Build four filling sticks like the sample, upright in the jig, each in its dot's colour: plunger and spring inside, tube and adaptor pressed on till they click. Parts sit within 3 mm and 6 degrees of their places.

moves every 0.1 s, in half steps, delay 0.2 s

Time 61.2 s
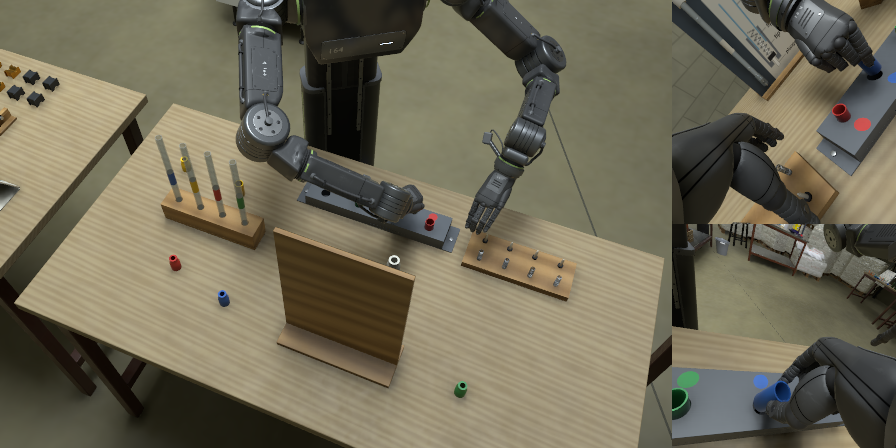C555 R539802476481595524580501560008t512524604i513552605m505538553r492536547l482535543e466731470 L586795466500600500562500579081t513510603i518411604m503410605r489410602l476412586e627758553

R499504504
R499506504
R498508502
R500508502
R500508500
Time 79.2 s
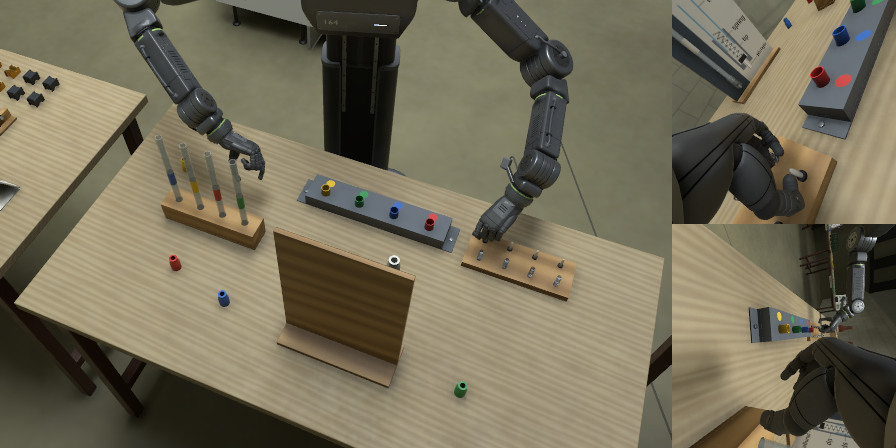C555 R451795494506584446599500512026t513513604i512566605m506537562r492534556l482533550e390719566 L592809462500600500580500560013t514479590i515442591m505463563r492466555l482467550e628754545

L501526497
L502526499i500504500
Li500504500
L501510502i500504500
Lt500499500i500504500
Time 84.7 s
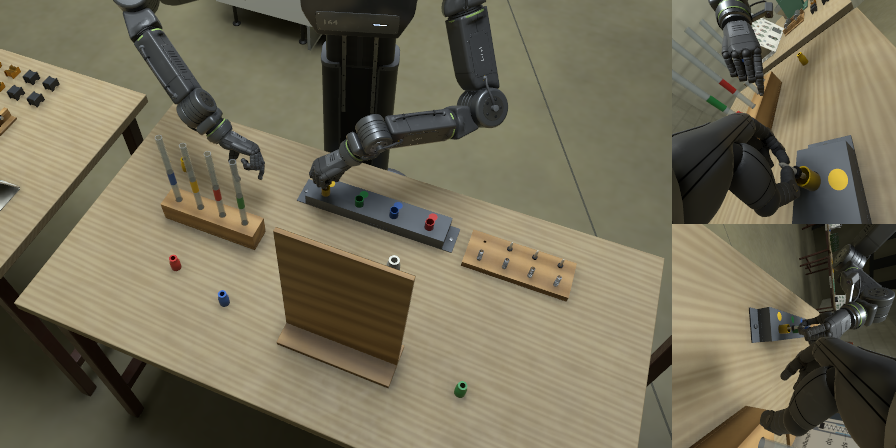C555 R451795494506584446599500512026t513513604i512566605m506537562r492534556l482533550e390719566 L496803495492600499599508512000t515470590i516455592m505463559r492466553l482467548e590770526

L504524502
hold
L502508503
hold
hold
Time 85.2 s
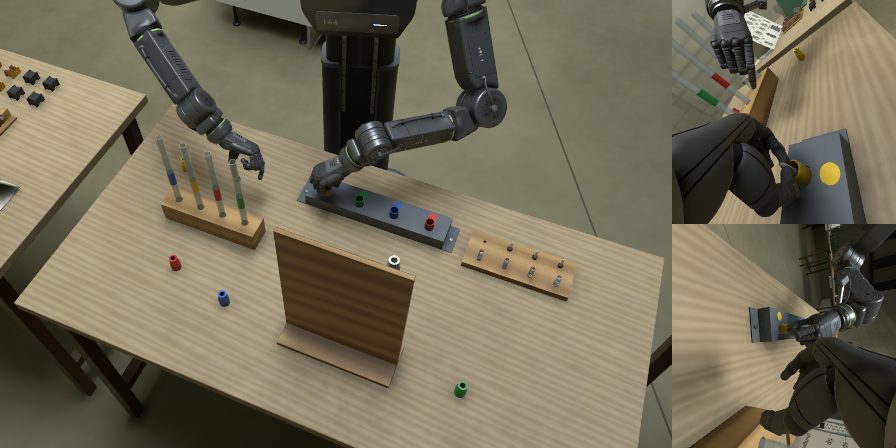C555 R451795494506584446599500512026t513513604i512566605m506537562r492534556l482533550e390719566 L496808495492600499599508512000t515470590i516455592m505463559r492466553l482467548e590771527

hold
Lt500499500i500501500
Lt501500500i500501500
L503496501t500501500i500499500
L503494501t500502500i500498500
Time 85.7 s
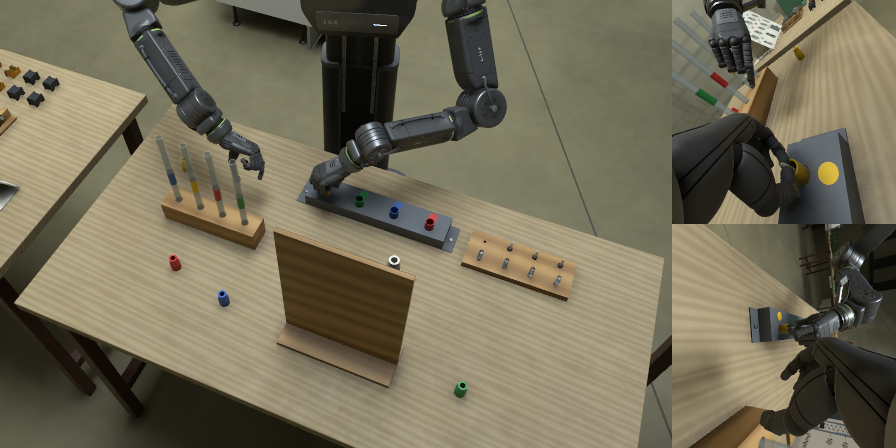C555 R451795494506584446599500512026t513513604i512566605m506537562r492534556l482533550e390719566 L496808495492600499599508512000t515470590i516455592m505463559r492466553l482467548e590771527

L506480499500498500500t500503500i500497500
L514466496t500503500i500497500
L543456487502494499500t499508501i499490500m500500501r500500501l500500501
L574456476501494497500t499507500i498490499m500500502r500500502
L604468465501492497500t499504500m500500503
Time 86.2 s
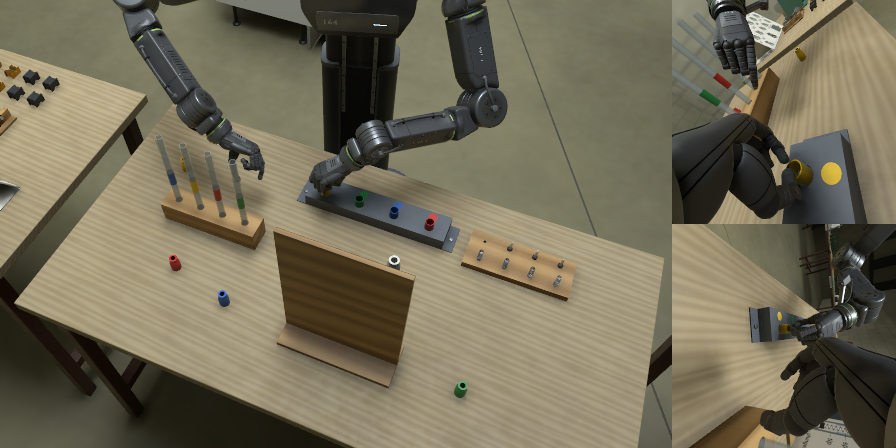C555 R451795494506584446599500512026t513513604i512566605m506537562r492534556l482533550e390719566 L496807495492600499599508513002t515473590i516453592m505463559r492466553l482467548e591771527

L624482458501492497500l500500501
L633494455501492497500r500501501l500500501
L637500453501492497500
L637502453501492497500l500500501
L637502453501492497500
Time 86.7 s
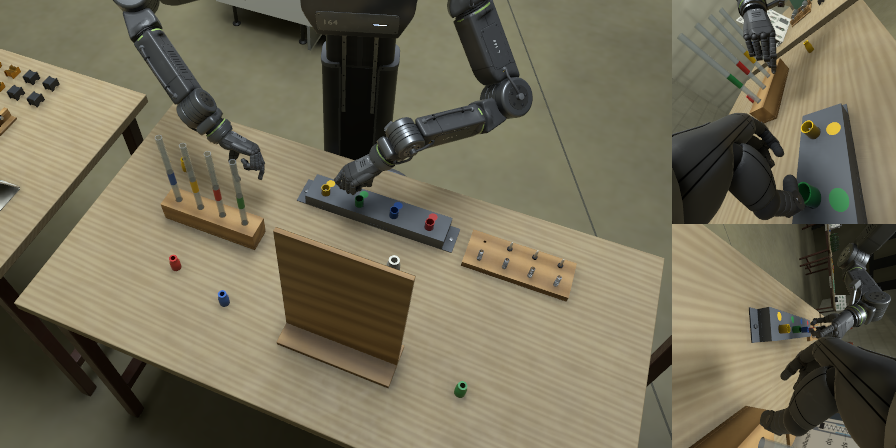C555 R451795494506584446599500512026t513513604i512566605m506537562r492534556l482533550e390719566 L516800488493600499598507518014t514479591i514442591m505463562r492466555l482467549e606764528

L637502453501492497500
L638502450501492497500
L638502450501492497500
L638502450501492497500
L637504453500492496500
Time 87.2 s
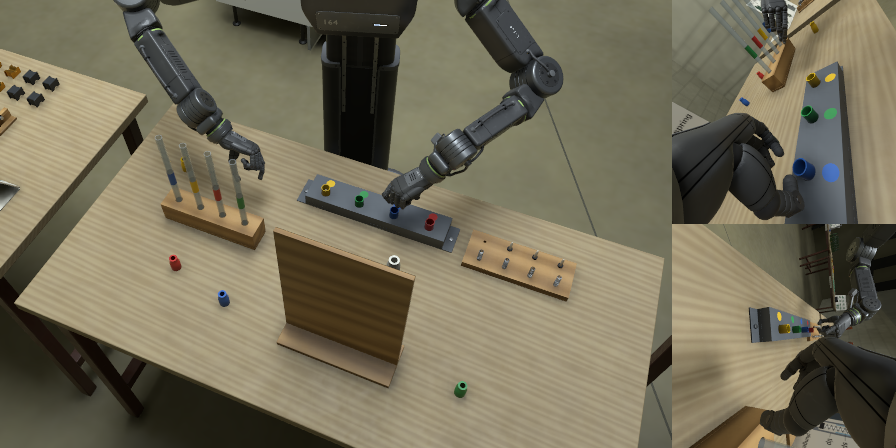C555 R451795494506584446599500512026t513513604i512566605m506537562r492534556l482533550e390719566 L544801478495600499597505523014t514479591i514442591m505463562r492467555l482467550e621755534

L637504453500492496500
L637502453500490496500
L637502453502490496500
L637502453502490496500
L635506454501492497500
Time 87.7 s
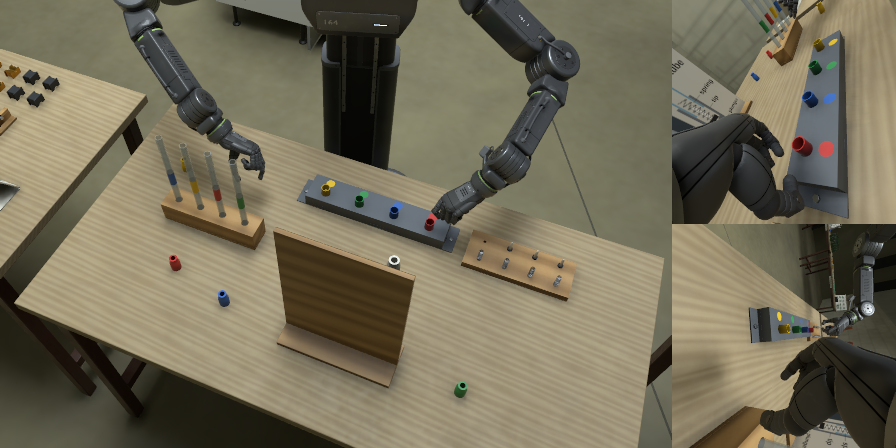C555 R451795494506584446599500512026t513513604i512566605m506537562r492534556l482533550e390719566 L572802467497600499596503529014t514479591i514442591m505463562r492467555l482467550e629748537

L625516457500492496500
L612526462500492496500
L581536472
L553542483500494496500
L525534492
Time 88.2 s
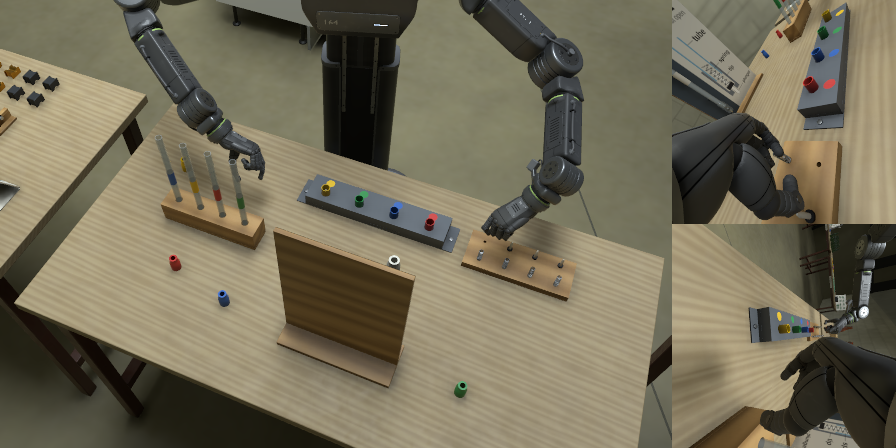C555 R451795494506584446599500512026t513513604i512566605m506537562r492534556l482533550e390719566 L597803458498600500594502534014t514479591i514442591m505463562r492467555l482467550e629746535

hold
hold
hold
hold
hold
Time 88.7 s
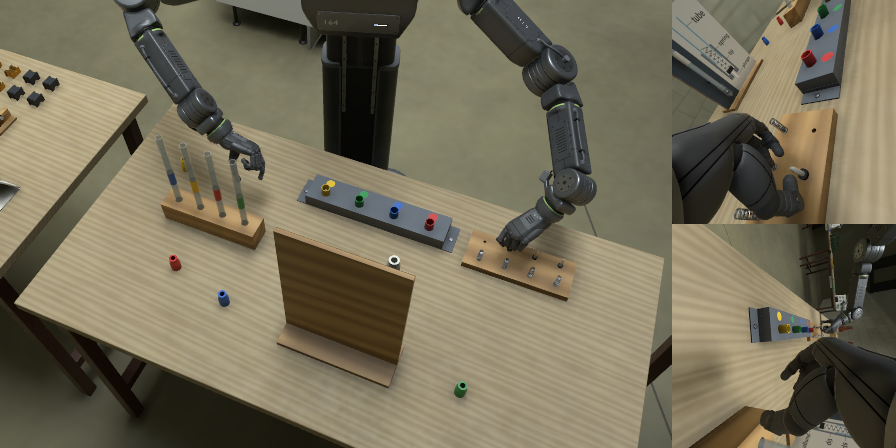C555 R451795494506584446599500512026t513513604i512566605m506537562r492534556l482533550e390719566 L606810455500600500593500537014t514479591i514442591m505463562r492467555l482467550e626748533

hold
L498498501
hold
hold
L497508502t501495500i501505501
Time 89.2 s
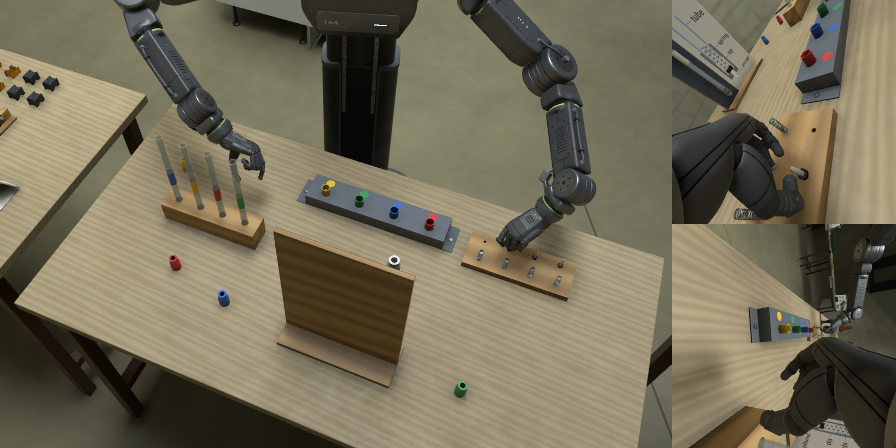C555 R451795494506584446599500512026t513513604i512566605m506537562r492534556l482533550e390719566 L606810455500600500593500537014t514479591i514442591m505463562r492467555l482467550e626748533

L497518502
L498524504i500505500
L499524503i500506500
L499516503t500499500i500506500
Lt500499500i501505500
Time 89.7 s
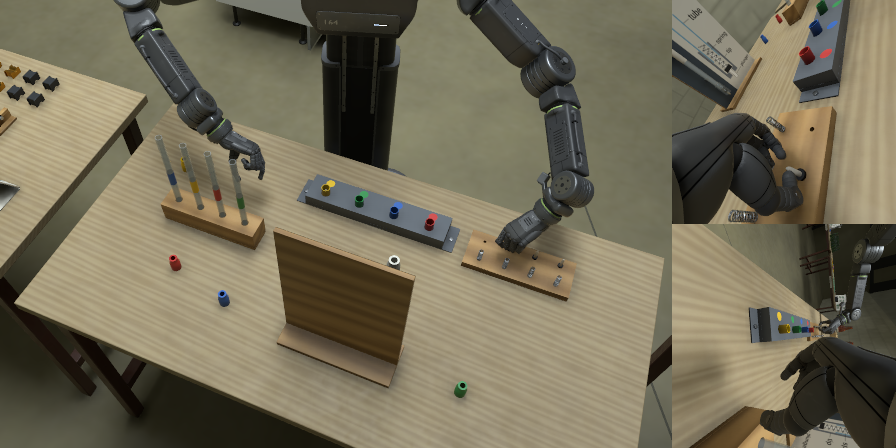C555 R451795494506584446599500512026t513513604i512566605m506537562r492534556l482533550e390719566 L605812455500600500593500537007t515475591i515447592m505463562r492467555l482467550e625749532

L501502502t500498500i501506500
L501500502t500497500i501506500
Lt500496500i501505499
Lt500495500i500503499
Lt500499498i500502498
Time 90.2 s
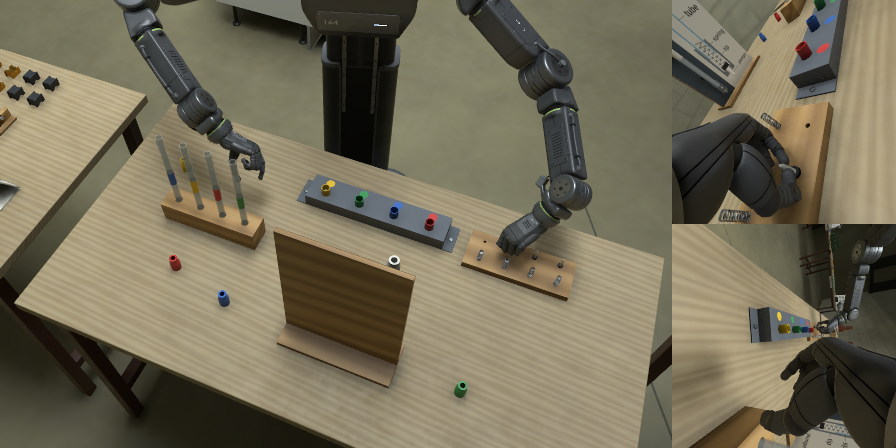C555 R451795494506584446599500512026t513513604i512566605m506537562r492534556l482533550e390719566 L605814455500600500593500537001t515473591i516454592m505463562r492467555l482467550e624750532

L499496503t500499498m500500498r500499499l501500499
L499480503r500500498l501500498
L498460504m500500498
L480440509
L457432518e532470519
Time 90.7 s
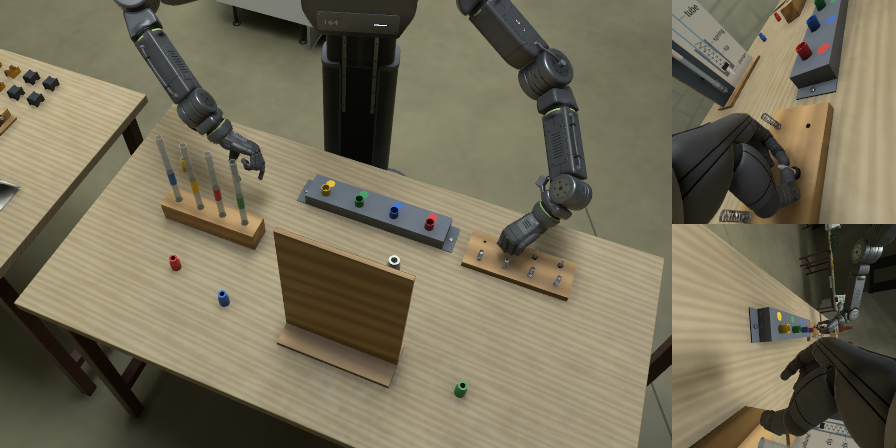C555 R451795494506584446599500512026t513513604i512566605m506537562r492534556l482533550e390719566 L605814455500600500593500537000t514472590i516456592m505463561r492466555l482467550e624750532

L427440529
L399454538
L382468543
L372476547
L370480548
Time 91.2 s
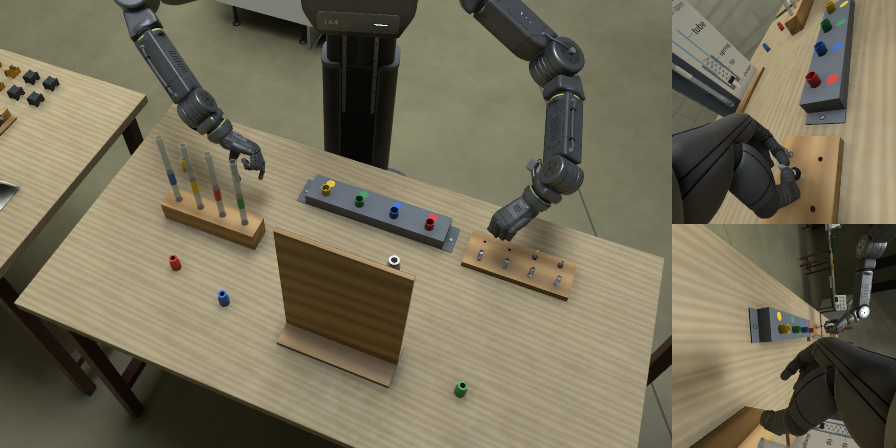C555 R451795494506584446599500512026t513513604i512566605m506537562r492534556l482533550e390719566 L596802458501600500593499537000t514472590i516457592m506463560r492467553l483467548e630745536

L369482549
L369484549
L370484548
L370484548
L373484548
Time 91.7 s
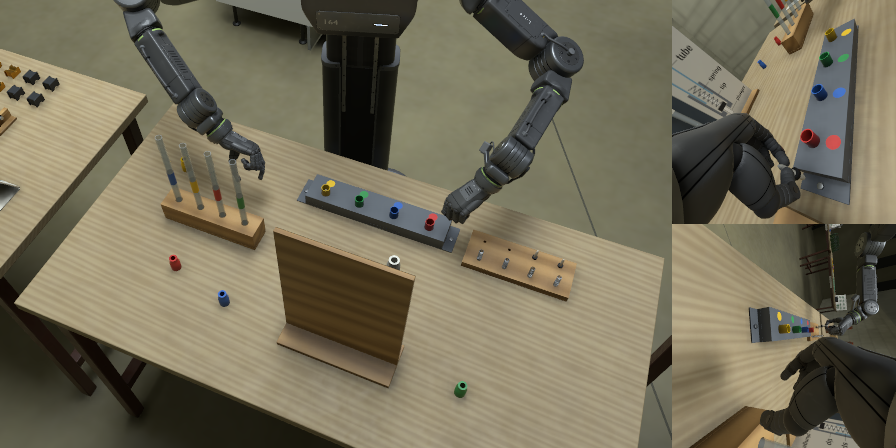C555 R451795494506584446599500512026t513513604i512566605m506537562r492534556l482533550e390719566 L572799467501600500593499537000t514472590i516457592m506463560r492467553l483467548e629747537

L371482549
L373482548
L370484548
L374486546
L382496543
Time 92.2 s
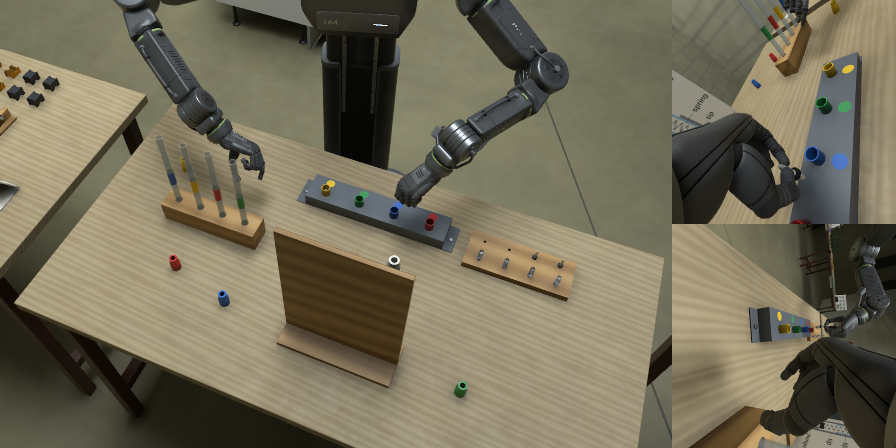C555 R451795494506584446599500512026t513513604i512566605m506537562r492534556l482533550e390719566 L543795477501600500593499537000t514472590i516457592m506463560r492467553l483467548e621754532

L396510540
L423526531
L452536521
L478530510
hold
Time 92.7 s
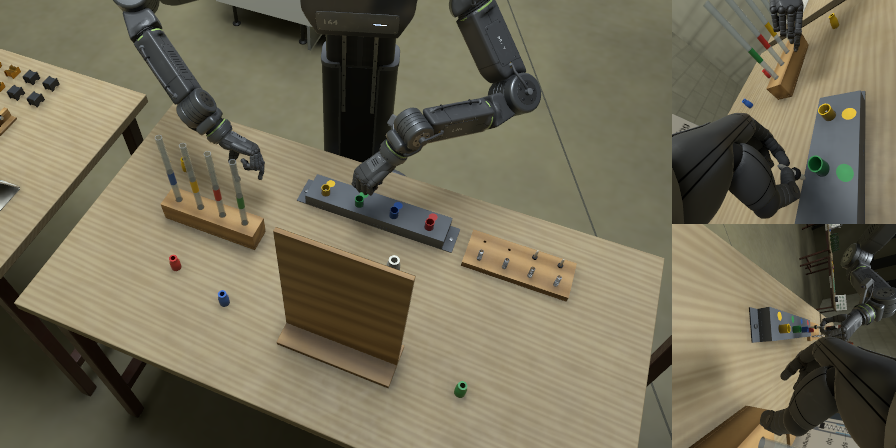C555 R451795494506584446599500512026t513513604i512566605m506537562r492534556l482533550e390719566 L520796485501600500593499537000t514472590i516457591m506463560r492467553l483467548e607762527

L499504503
hold
hold
hold
hold
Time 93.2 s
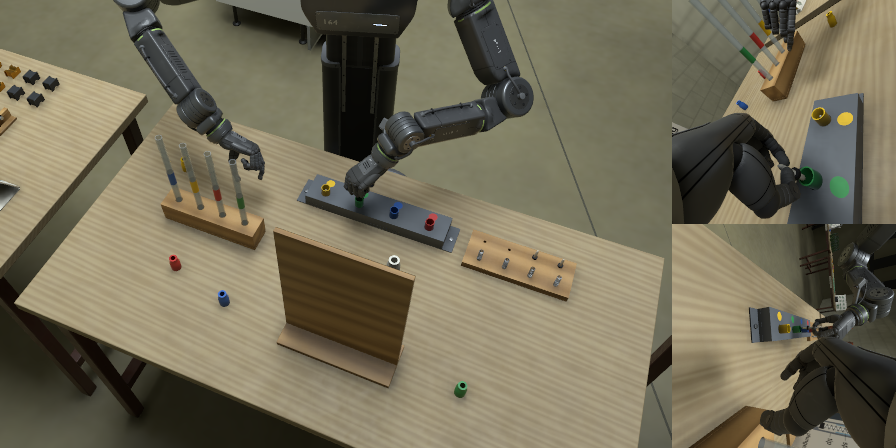C555 R451795494506584446599500512026t513513604i512566605m506537562r492534556l482533550e390719566 L517800486500600500593500537000t514472590i516457591m506463560r492467553l483467548e604765528

L504500502
hold
hold
hold
L498500501500500504500
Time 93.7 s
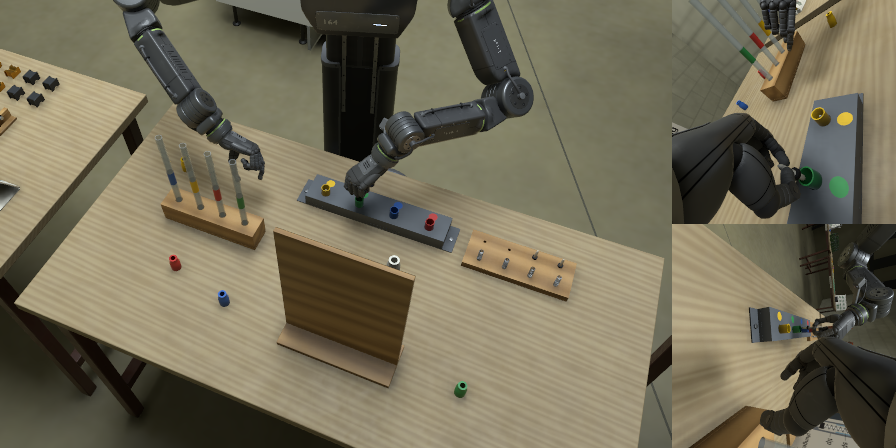C555 R451795494506584446599500512026t513513604i512566605m506537562r492534556l482533550e390719566 L517800486500600500593500537000t514472590i516457591m506463560r492467553l483467548e604765528

L497500502499500510500
L498508501498500513500
L502516503498500513500
L504522502499500510500
L504524502
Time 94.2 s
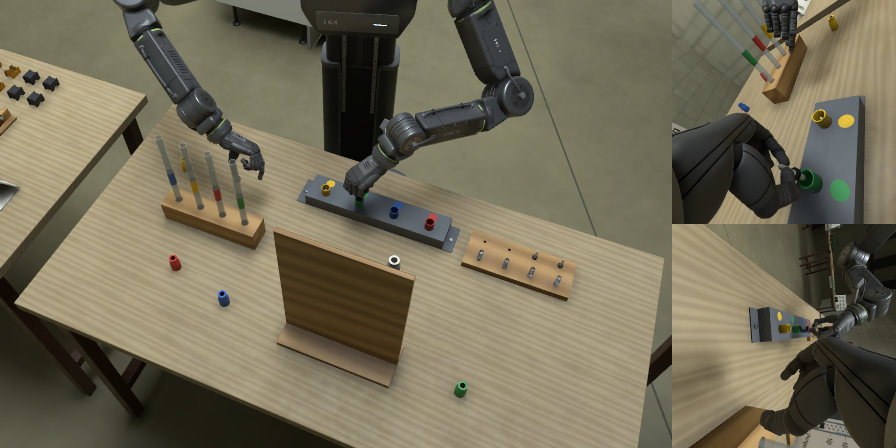C555 R451795494506584446599500512026t513513604i512566605m506537562r492534556l482533550e390719566 L516800486496600500593503537000t514472590i516457591m506463560r492467553l483467548e605765529

L503524501
L501524502
L501524502
L501524502
hold
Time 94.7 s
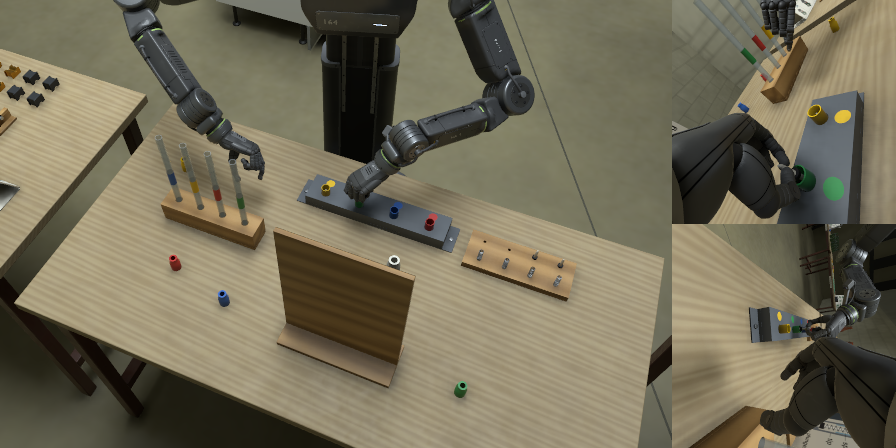C555 R451795494506584446599500512026t513513604i512566605m506537562r492534556l482533550e390719566 L516805486492600499593507537000t514472590i516457591m506463560r492467553l483467548e606766531

hold
hold
hold
Lt501499500i500501500m500500499r500499499
Lt500499500i500501500m500500499r500500499
